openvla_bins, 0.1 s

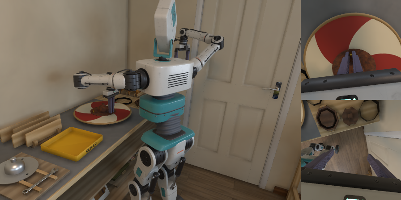R 254 -293 1771, -5 94 35, 74 -19 64, 128. L -289 80 1581, -6 94 34, -49 28 -83, 12. Base. Camera 684, 5 -94 -35

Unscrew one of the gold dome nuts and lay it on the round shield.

128 128 128 128 128 128 255 128 128 128 132 87 113 0 128 128 128
